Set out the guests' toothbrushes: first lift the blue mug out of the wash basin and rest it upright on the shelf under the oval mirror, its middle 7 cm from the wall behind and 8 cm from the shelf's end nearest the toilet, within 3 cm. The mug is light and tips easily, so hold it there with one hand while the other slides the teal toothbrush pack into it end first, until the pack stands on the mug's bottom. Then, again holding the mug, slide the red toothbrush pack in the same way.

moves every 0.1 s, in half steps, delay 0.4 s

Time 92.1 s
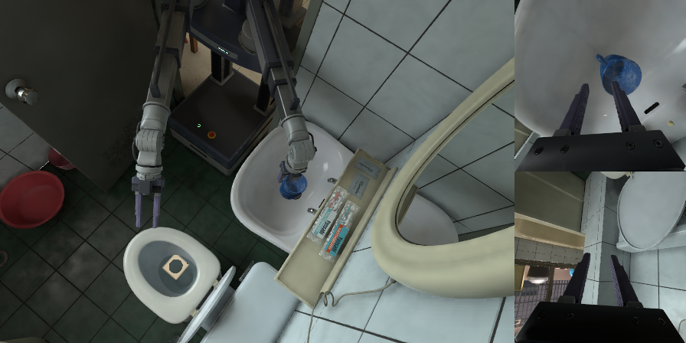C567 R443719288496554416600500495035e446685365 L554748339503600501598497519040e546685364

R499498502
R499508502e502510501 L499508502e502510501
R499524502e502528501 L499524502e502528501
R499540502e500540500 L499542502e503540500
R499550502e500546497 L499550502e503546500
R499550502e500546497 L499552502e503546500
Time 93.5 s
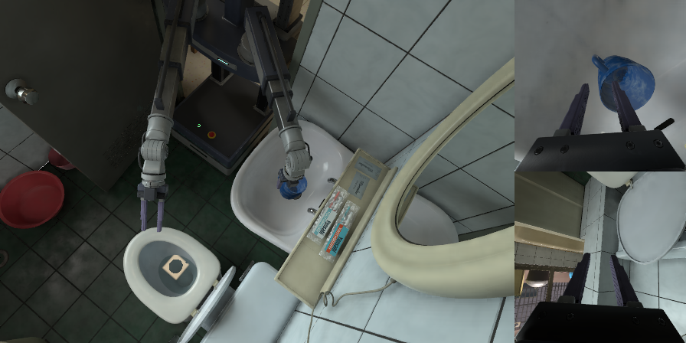C567 R443734288496554416600500495035e446700365 L555763339503600500598497520040e548700363

hold
hold
hold
hold
hold
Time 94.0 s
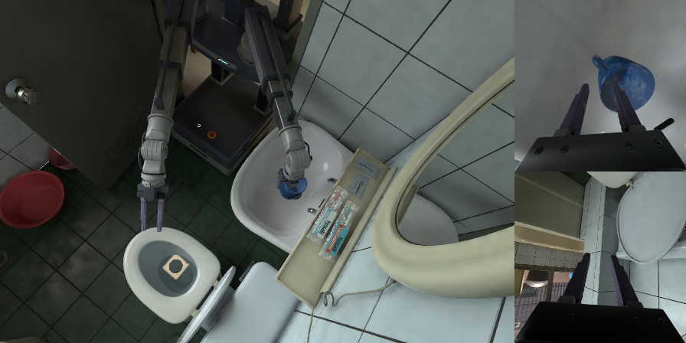C567 R443734288496555416600500495035e446700365 L555763339503600500598497520040e548700363

hold
hold
hold
hold
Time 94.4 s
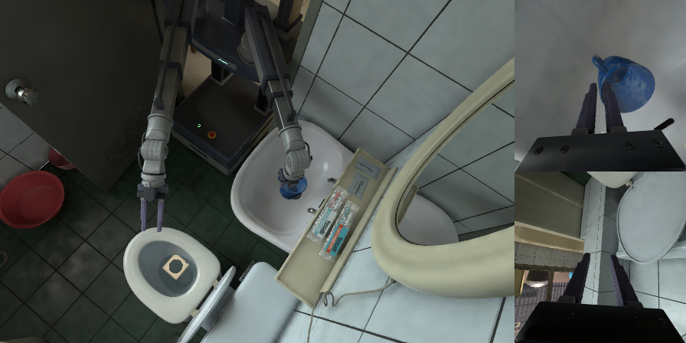C567 R443734288496555416600500495035e446700365 L555763339503600500598497520007e548700363

R499494502 L499496502
R499490502 L499490502
R499482502e502486501 L499482502e502486501
R499472502e500476500 L499474502e502476501
R499464502e502468501 L500464500e502468501
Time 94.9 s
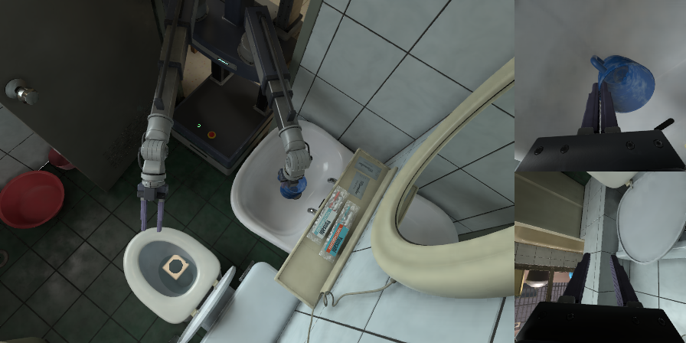C567 R443734288496555416600500495035e446700365 L555763339503600500598497520002e548700363

R499458502e500460500 L500456500e502460501
R499450502e500456503 L499450502e502456501
R499444502e500456506 L499444502e500456503
R499438502e501456508 L499438502e499456502
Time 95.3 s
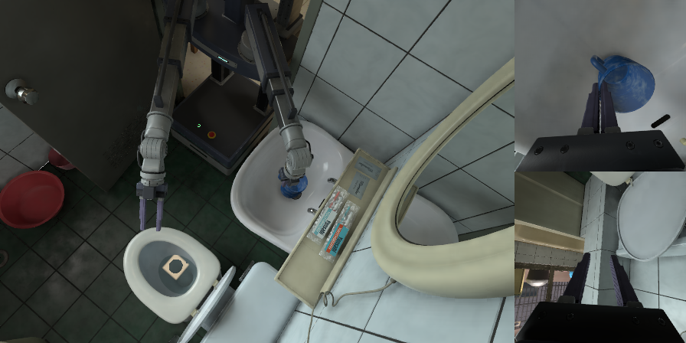C567 R443730288496554416600500495035e446697365 L555759339503600500598497520002e548697363

R499440502e500456506 L499438502e499456502
R499446504e500456503 L499440502e502456501
R499446502e500456503 L499438502e502456501
R499446502e500456500 L499438502e502456501
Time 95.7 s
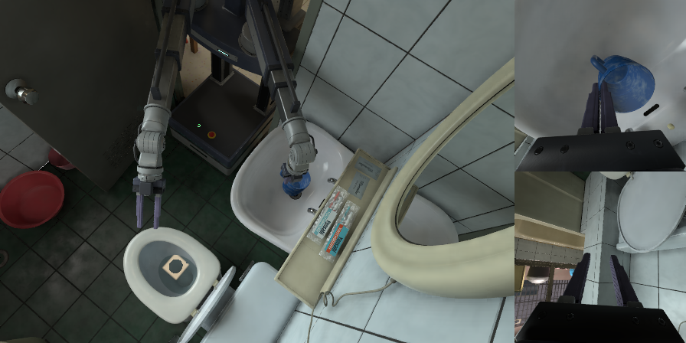C567 R443720288496554416600500495035e446688366 L555749339503600500598497520002e548688363

R499448502e500456500 L499440502e502456501
R499448502e500456500 L499440502e502456501
R499446502e500456500 L499440502e502456501
R499446502e500454503 L499438502e502454501
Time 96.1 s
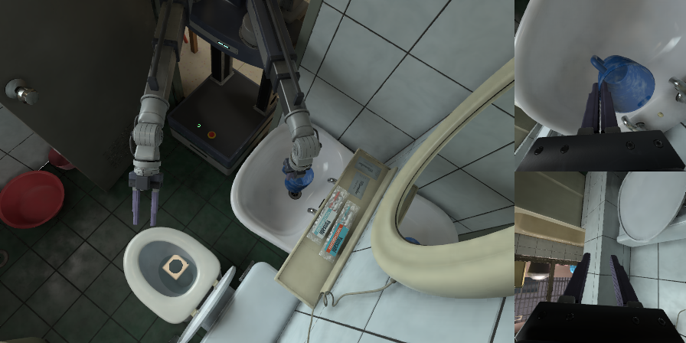C567 R443710288496553415600500495035e446678366 L555739339503600500598497520002e548678363

R499446502e500456503 L499440502e502456501
R499446502e499456502 L499438502e502456501
R497446503e500456503 L499438502e502456501
R497446503e499456502 L499438502e502456501
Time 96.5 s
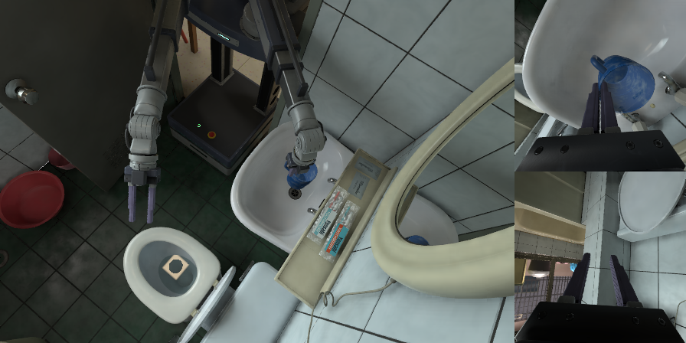C567 R443700288496553415600500495035e446668366 L555729339503600500598497520002e548668363

R499448502e500456500 L499440502e502456501
R499448502e500456500 L499440502e502456501
R499446502e502456501 L499438502e502456501
R499446502e500456500 L499440502e502456501
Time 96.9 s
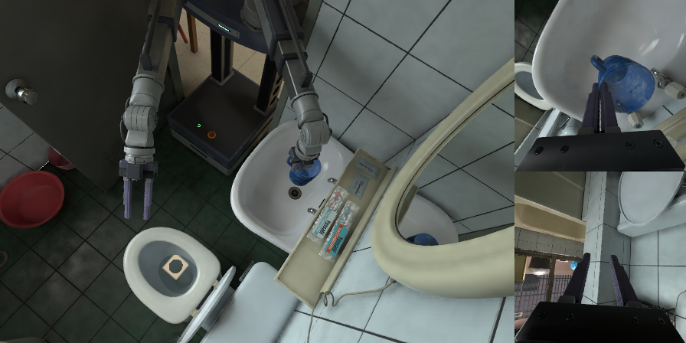C567 R443690288496553415600500495035e446658366 L555719339503600500598497520002e548658363

R499448502e500456500 L497440503e502456501
R499448502e500456500 L497440503e500456503
R497446503e500456503 L499438502e500456500
R497446503e500456503 L499438502e500456500
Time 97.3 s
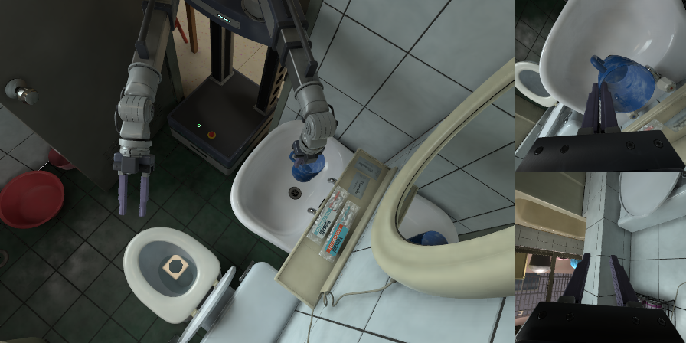C567 R443680288496553415600500495035e446648366 L556709339503600500598497520002e548648363

R499446502e500456500 L499440502e500456500
R499448502e500456500 L499440502e502456501
R499452502e500456500 L499444502e502456501
R499458502e500456497 L499452502e502456501
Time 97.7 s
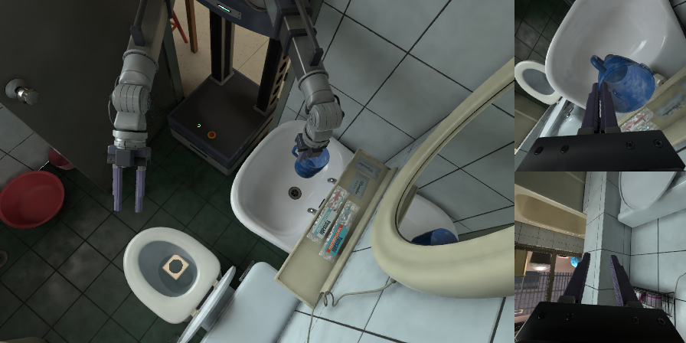C567 R443670288496553415600500495035e446638366 L555699339503600500598497520002e548638363

R499466502e500464497 L499462502e502464501
R497476503e500478500 L499476502e502478501
R497488503e500490500 L499488502e500490500
hold
